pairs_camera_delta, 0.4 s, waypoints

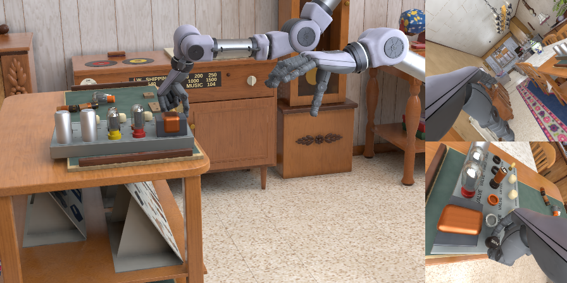R -96 -77 1848, 36 90 25, -89 24 39, 12, tips 15 28 124, 22 67 125, 5 44 71, -11 40 63, -27 38 56. L 168 -94 1327, -55 83 9, 81 51 30, 96, tips 15 12 123, 26 -105 124, 5 -106 125, -16 -106 122, -40 -102 103. Base. Camera 573, -2 -95 -31

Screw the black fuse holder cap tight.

R: position x=+3 y=+0 z=+0 rotation rx=+1.3 ry=+45.5 rz=+14.6 grip=-12 thumb thumb_x=+1 thumb_y=+8 thumb_z=-2 index index_x=-1 index_y=-11 index_z=-3 middle middle_x=+0 middle_y=+0 middle_z=-4 ring ring_x=+0 ring_y=+0 ring_z=-4 little little_x=+0 little_y=+0 little_z=-2 | L: position x=+0 y=+0 z=+0 thumb thumb_x=+0 thumb_y=+0 thumb_z=+0 | base forward=+0 left=+0 turn_left=+0.0
